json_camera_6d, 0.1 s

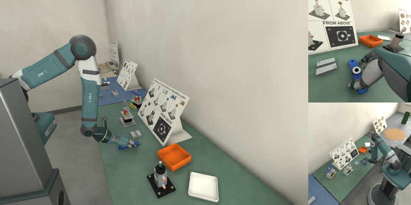R -140 231 884, 26 51 82, 92 14 -38, 45, tips 16 6 124, 15 87 126, 6 44 74. Base. Camera 587, -3 -91 -41
{"arm": {"position": [-0.140, 0.231, 0.884], "rotation": [0.309, -0.849, 0.429, 0.916, 0.144, -0.376], "gripper": 0.045, "thumb": [0.016, 0.006, 0.124], "index": [0.015, 0.087, 0.126], "middle": [0.006, 0.044, 0.074]}, "base": [0.000, 0.000, 0.000]}

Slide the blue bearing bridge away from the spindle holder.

{"arm": {"position": [-0.139, 0.231, 0.884], "rotation": [0.309, -0.848, 0.431, 0.916, 0.143, -0.375], "gripper": 0.037, "thumb": [0.016, 0.012, 0.124], "index": [0.015, 0.083, 0.125], "middle": [0.006, 0.044, 0.074]}, "base": [0.000, 0.000, 0.000]}
